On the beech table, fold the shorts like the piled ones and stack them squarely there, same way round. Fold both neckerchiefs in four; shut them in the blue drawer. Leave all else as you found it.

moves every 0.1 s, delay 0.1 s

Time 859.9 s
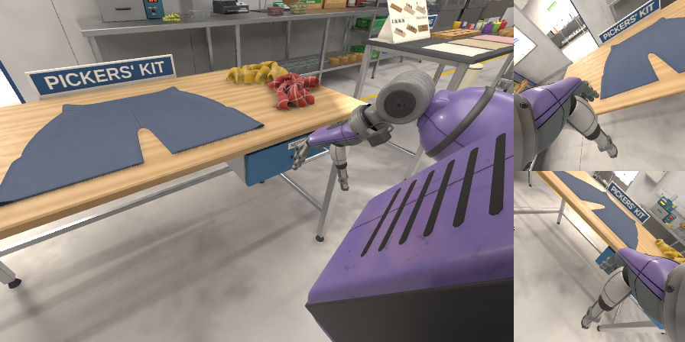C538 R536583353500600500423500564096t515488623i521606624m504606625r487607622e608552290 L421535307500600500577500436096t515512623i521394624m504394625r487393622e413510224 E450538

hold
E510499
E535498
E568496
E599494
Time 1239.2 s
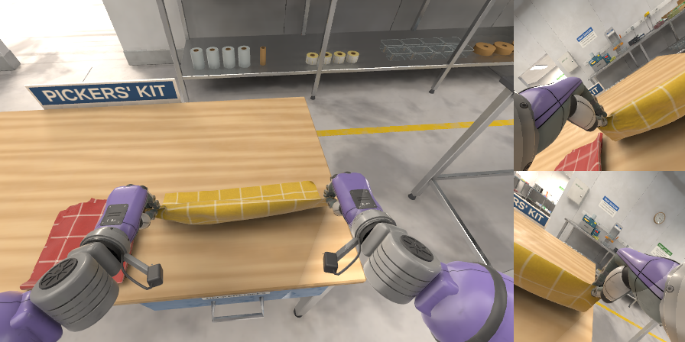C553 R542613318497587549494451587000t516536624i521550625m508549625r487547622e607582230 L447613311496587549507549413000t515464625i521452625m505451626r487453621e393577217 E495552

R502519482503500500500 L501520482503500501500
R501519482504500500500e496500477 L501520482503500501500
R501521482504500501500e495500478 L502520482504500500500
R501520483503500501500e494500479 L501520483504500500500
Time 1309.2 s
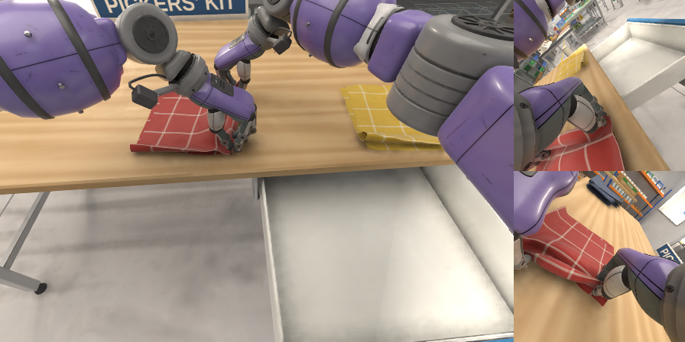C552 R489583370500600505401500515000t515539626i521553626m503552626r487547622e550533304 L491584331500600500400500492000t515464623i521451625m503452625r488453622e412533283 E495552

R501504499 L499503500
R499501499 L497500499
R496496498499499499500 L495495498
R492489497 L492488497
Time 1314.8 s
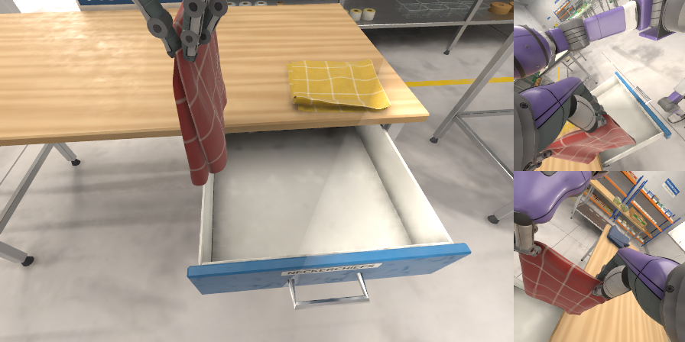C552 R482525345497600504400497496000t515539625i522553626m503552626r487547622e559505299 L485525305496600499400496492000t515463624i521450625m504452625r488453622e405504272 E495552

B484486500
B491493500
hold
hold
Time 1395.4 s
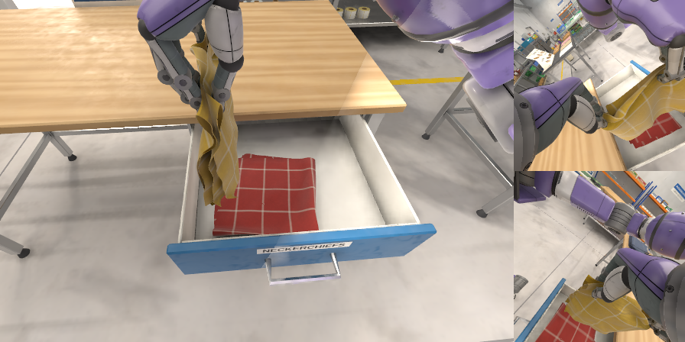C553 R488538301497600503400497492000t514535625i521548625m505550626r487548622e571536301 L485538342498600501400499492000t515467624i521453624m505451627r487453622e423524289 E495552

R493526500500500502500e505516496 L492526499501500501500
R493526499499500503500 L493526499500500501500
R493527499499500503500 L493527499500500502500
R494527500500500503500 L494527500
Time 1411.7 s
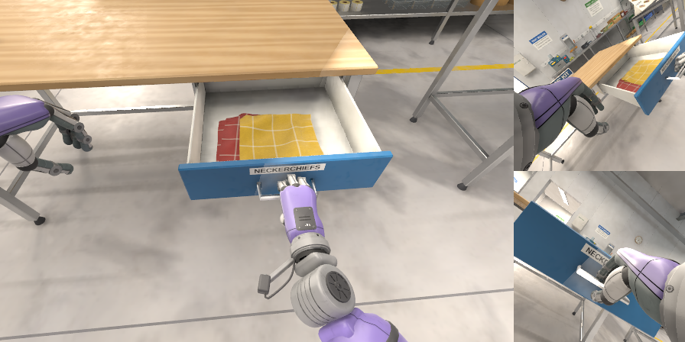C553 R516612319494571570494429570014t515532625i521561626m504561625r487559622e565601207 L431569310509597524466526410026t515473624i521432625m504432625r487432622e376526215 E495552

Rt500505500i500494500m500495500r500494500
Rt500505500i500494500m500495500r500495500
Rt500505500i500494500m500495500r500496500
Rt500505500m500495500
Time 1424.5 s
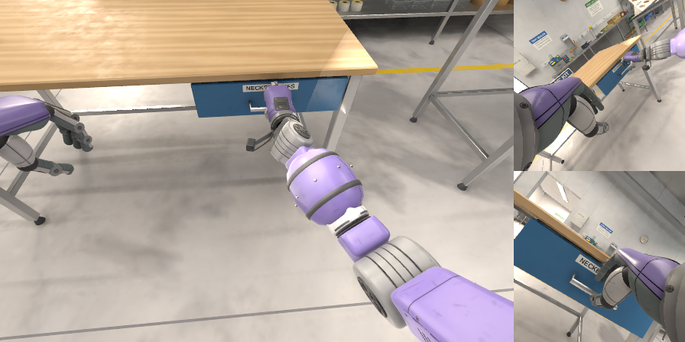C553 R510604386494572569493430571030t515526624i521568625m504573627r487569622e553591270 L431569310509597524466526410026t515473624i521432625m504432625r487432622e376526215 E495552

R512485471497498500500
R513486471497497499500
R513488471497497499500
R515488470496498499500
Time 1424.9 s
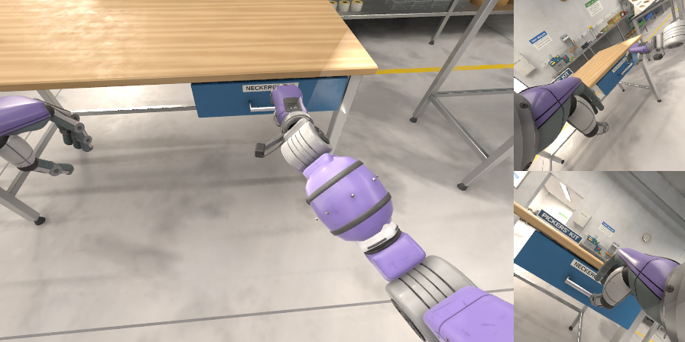C553 R515597374492574567491433574028t515526624i521568625m504568626r487569622e564593264 L431569310509597524466526410026t515473624i521432625m504432625r487432622e376526215 E495552

R516488470496498500500
R517489471497497500500
R518490470497497500500
R519491469497498499500e532493484
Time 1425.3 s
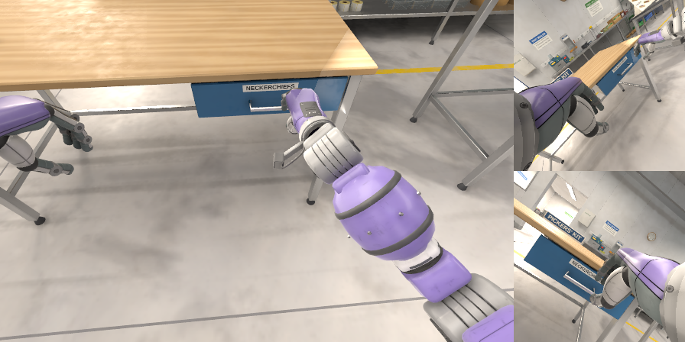C553 R521592361490577563488437576028t515526624i521568625m504568626r487569622e576593258 L431569310509597524466526410026t515473624i521432625m504432625r487432622e376526215 E495552

R521493469496498499500
R522494470496498500500
R521496473497498500500
R519498477498498500500
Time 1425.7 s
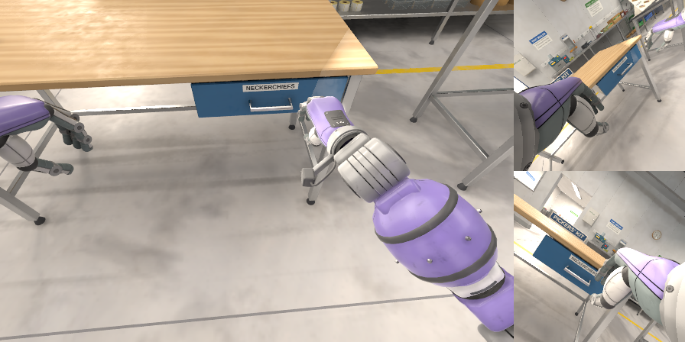C553 R530589347489581558485441579028t515526624i521568625m504568626r487569622e590590250 L431569310509597524466526410026t515473624i521432625m504432625r487432622e376526215 E495552

R515499482498498500500
R511499487
R506499494499500499500
R502500498
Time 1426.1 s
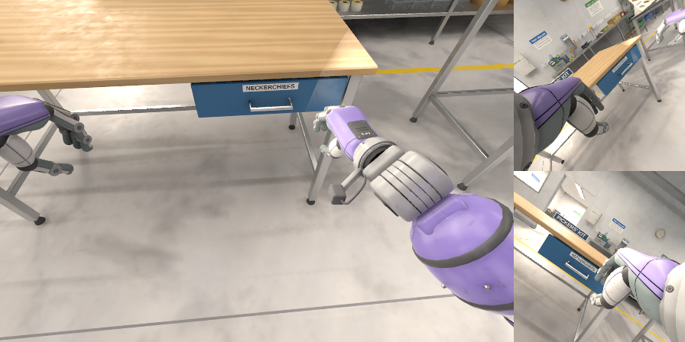C553 R536588340487582556483442580028t515526624i521568625m504568626r487569622e599585243 L431569310509597524466526410026t515473624i521432625m504432625r487432622e376526215 E495552

hold
hold
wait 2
R500502501
hold
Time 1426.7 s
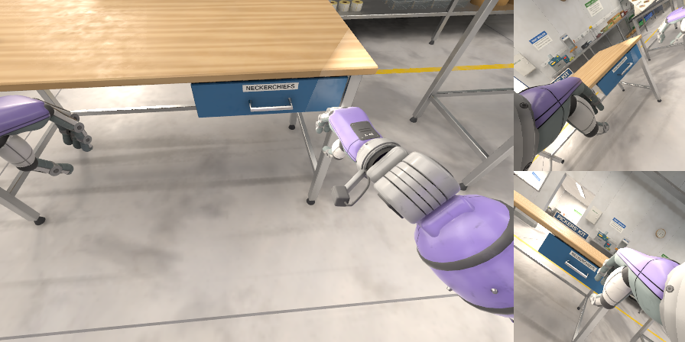C553 R537588339488582556482443580028t515526624i521568625m504568626r487569622e599585243 L431569310509597524466526410026t515473624i521432625m504432625r487432622e376526215 E495552

hold
hold
E508495
E532480
E565459
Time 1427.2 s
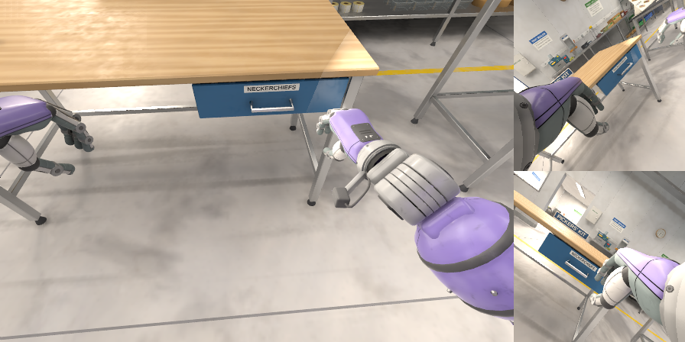C552 R538589338489582556483443581028t515526624i521568625m504568626r487569622e599585241 L432569311509597524465526410026t515473624i521432625m504432625r487432622e376526217 E496552

E595440
E609431
E605434
E580450
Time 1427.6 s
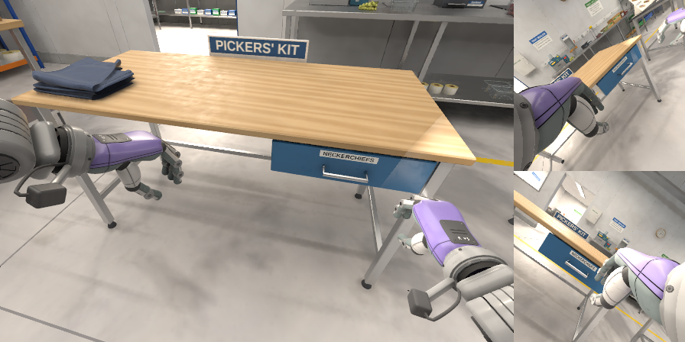C541 R570593319507582556509443582028t515526624i521568625m504568626r487569622e598590208 L461573326516597520438526426026t515473624i521432625m504432625r487432622e378530254 E514540

hold
hold
hold
hold
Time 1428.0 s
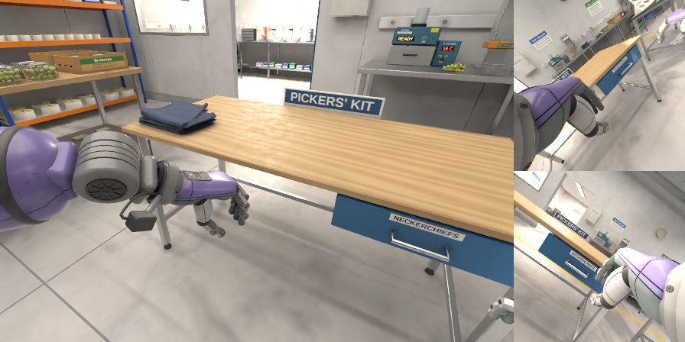C531 R593597296522582552531443576028t515526624i521568625m504568626r487569622e589594181 L489577332521597515420526445026t515473624i521432625m504432625r487432622e390534285 E530530

hold
hold
hold
hold
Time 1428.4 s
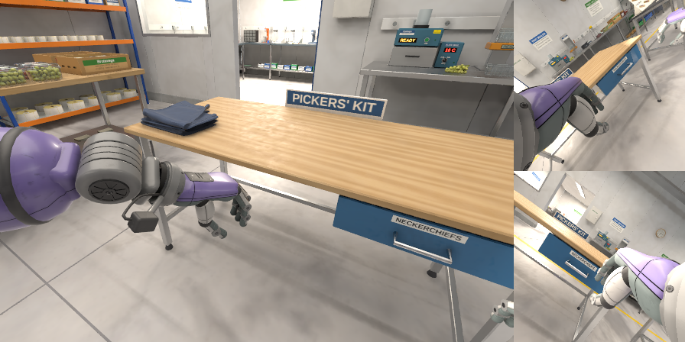C531 R593597295522582552531443576028t515526624i521568625m504568626r487569622e589594181 L490578332521597514420526445026t515473624i521432625m504432625r487432622e390534286 E530530

hold
hold
hold
hold
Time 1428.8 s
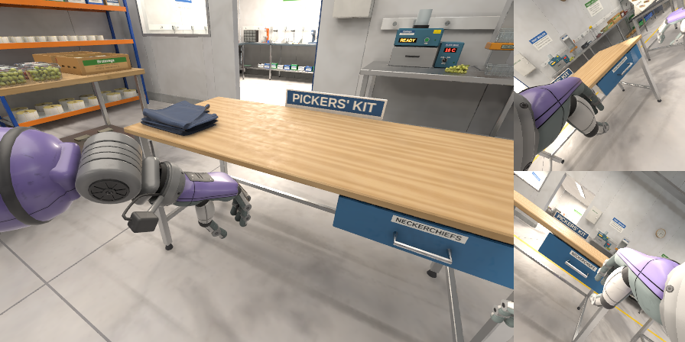C531 R593597295522582552531443576028t515526624i521568625m504568626r487569622e589594181 L490578332521597514420526445026t515473624i521432625m504432625r487432622e390534286 E530530

done
